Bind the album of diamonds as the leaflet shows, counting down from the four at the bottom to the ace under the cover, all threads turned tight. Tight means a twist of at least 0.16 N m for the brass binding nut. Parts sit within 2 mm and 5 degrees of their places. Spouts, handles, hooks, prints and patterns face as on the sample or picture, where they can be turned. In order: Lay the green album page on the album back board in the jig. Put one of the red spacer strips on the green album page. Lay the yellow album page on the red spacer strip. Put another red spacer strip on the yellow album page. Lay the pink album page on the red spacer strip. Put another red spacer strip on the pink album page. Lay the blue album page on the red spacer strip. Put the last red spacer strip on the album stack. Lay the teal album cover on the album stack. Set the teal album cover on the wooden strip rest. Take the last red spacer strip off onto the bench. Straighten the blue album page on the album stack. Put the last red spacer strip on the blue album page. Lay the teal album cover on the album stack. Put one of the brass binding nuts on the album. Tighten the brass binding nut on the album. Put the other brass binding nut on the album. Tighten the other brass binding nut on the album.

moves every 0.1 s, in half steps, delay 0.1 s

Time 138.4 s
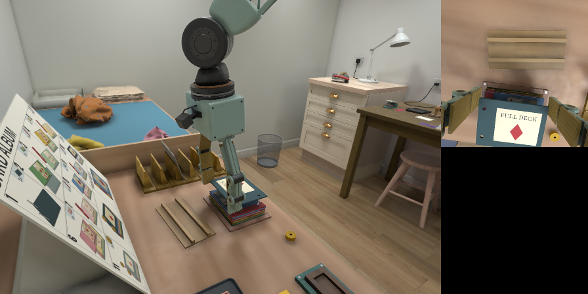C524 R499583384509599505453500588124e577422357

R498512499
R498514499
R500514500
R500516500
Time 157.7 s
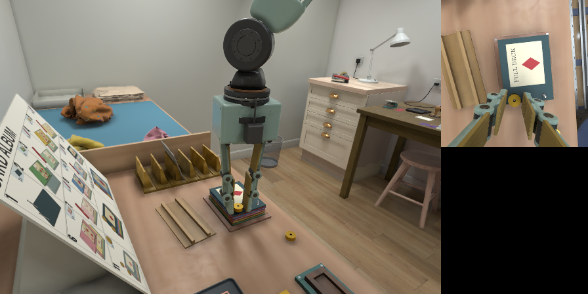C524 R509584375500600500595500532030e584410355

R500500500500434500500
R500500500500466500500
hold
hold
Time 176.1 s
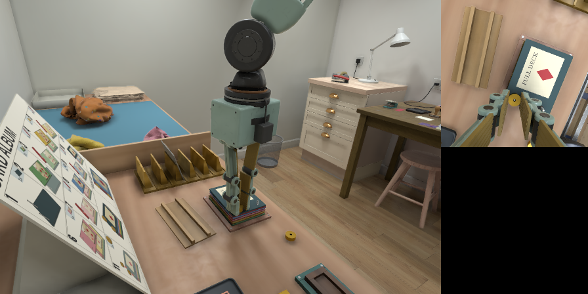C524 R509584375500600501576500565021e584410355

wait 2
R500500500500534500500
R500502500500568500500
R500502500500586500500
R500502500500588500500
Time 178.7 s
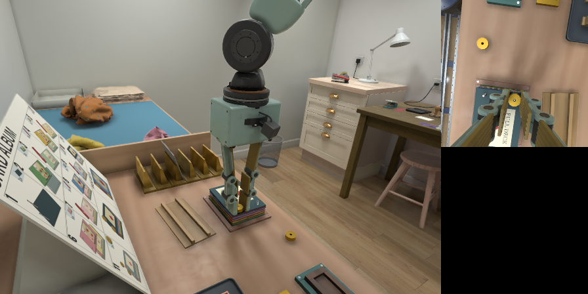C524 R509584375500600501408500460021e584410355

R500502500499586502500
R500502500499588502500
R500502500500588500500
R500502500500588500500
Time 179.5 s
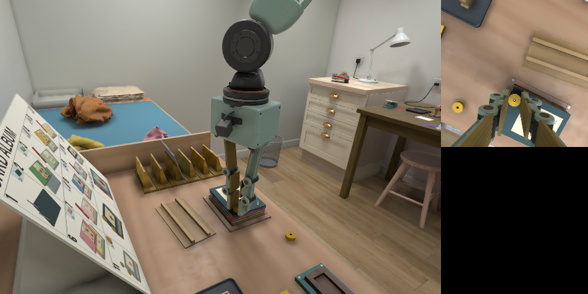C524 R509584375501600500433500574021e584410355

R500502500502588501500
R500502500499586502500
R500502500499584502510
R500502500500560500509
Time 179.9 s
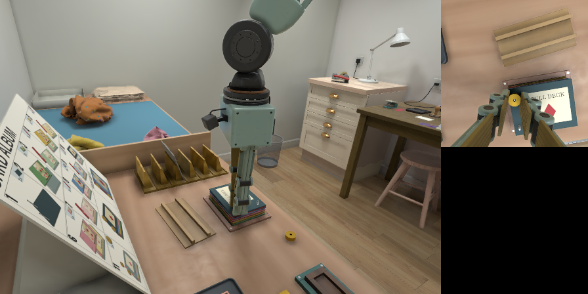C524 R509584375500600500489500599021e584410355

hold
hold
hold
R500498500500472500500
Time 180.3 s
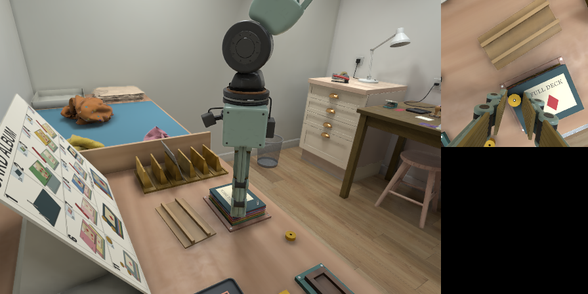C524 R509584375501600500508500600030e584411355

R500500500500440500500
R500500500500420500500
R500500500500416500500
R500500500500416500500
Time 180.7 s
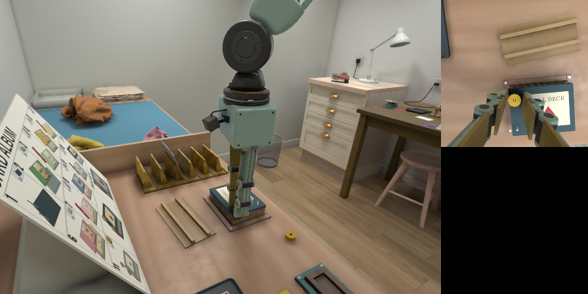C524 R509584375500600501467500594030e584411355

R500500500500416500500
R500500500500416500500
R500500500500416500500
R500498500500416500500
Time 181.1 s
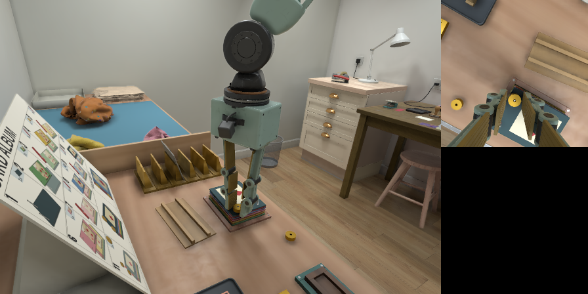C524 R509584375500600501419500559030e584410355

R500500500500416500500
R500500500500416500500
R500500500500416500500
R500500500501416498500
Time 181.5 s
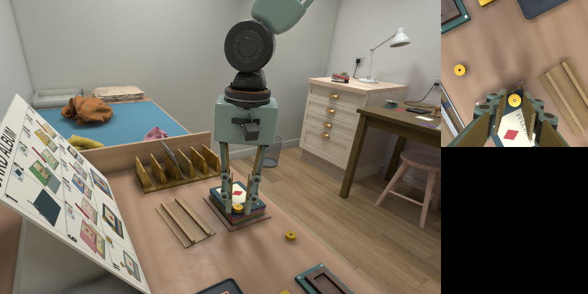C524 R509584375500600501400500502030e584410355

R500500500501416498500
R500500500498416499500
R500500500498416499500
R500500500500416500500
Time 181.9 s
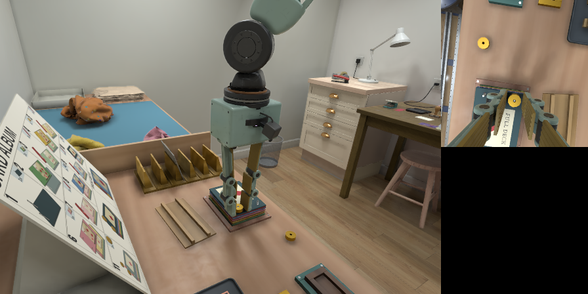C524 R510584375500600500417500445030e584410355

R498500499500416500500
R500500500500416500500
R500500500500416500500
R500500500500416500500
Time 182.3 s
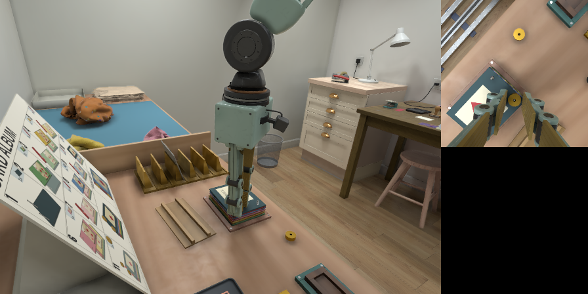C524 R509584375500600500463500407030e584410355

R500500500500416500500
R500500500501416498500
R500500500501416498500
R500500500500416500500
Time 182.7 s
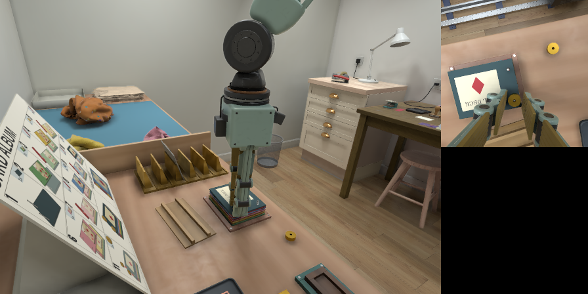C524 R509584375500600501522500403030e584410355

R502500501500416500500
R500500500500416500500
R500500500500416500500
R500500500500416500500
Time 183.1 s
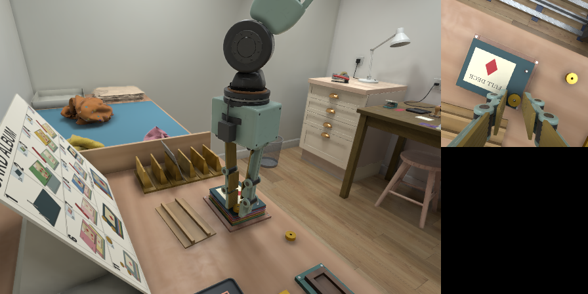C524 R509584375500600501574500433030e584410355

R500500500500416500500
R500500500500416500500
R500500500500416500500
R500500500500418500500
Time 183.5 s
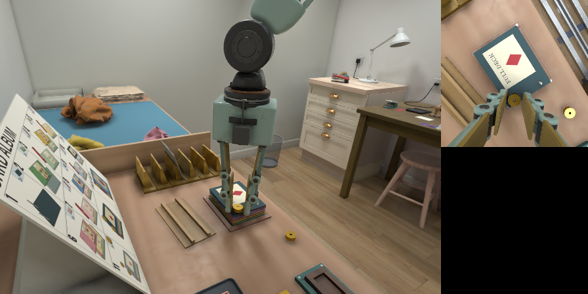C524 R509584375500600500599500487030e584410355

R500498500501418498500
R500498500501416498500
R500500500500416500500
R500500500500432500500
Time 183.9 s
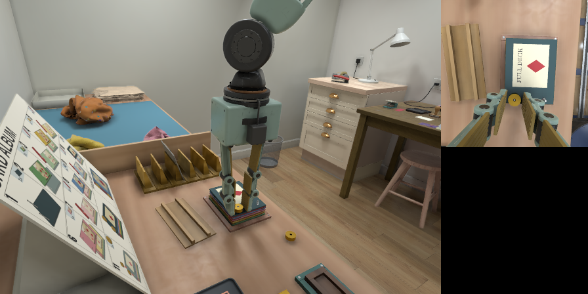C524 R509584375500600501586500551031e584410355

R500500500500462500500
hold
hold
R500500500500502500487
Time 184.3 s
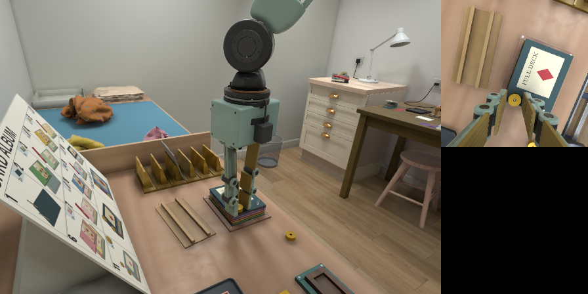C524 R509584375500600501576500565030e584410355

hold
hold
hold
hold
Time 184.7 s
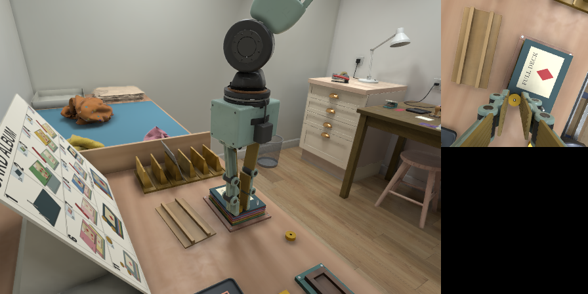C524 R509584375500600501576500565021e584410355

hold
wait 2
R500502500500534500500
R500502500500568500500
R500502500500586500500
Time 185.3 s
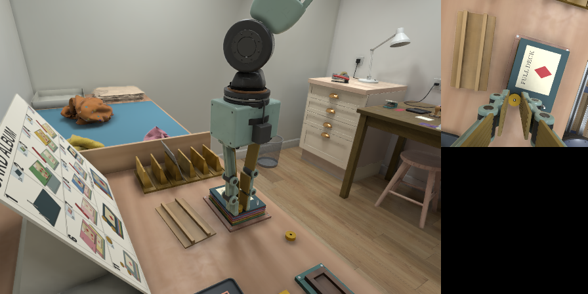C524 R509584375500600501585500552021e584410355

R500502500500586500500
R500502500500586500500
R502502501499588502500
R502502501499588502500
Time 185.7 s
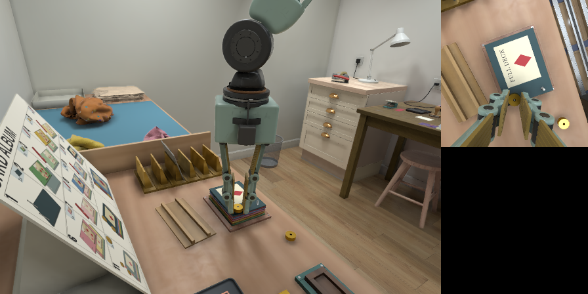C524 R509584375500600501600500493021e584410355

R502502501500588500500
R500502500500588500500
R500502500500588500500
R500502500500588500500
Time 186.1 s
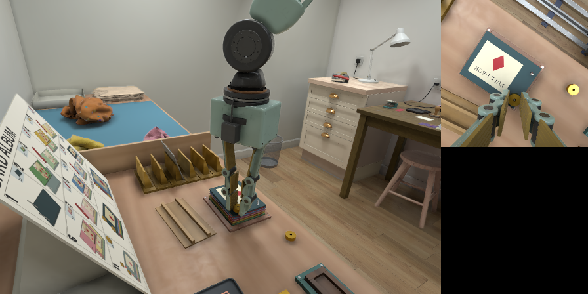C524 R509584375500600500577500436021e584410355

R500502500500588500500
R500502500500586500500
R502502501500586500500
R500502500500588500500
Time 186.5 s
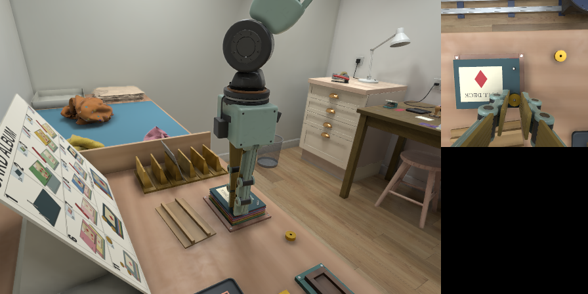C524 R509584375500600500525500403021e584410355

R500502500500588500500
R500502500500588500500
R500502500500588500500
R500502500500588500500
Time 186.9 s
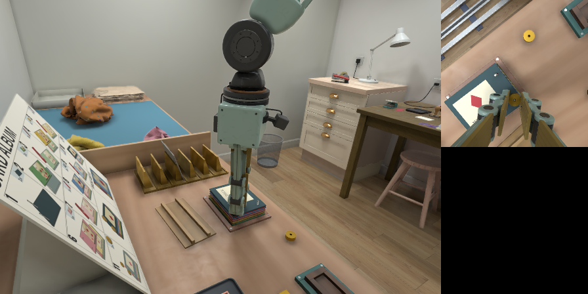C524 R509584375500600500464500407021e584410355

R500502500500588500500
R500502500502588501500
R500502500502588501500
R500502500500588500500
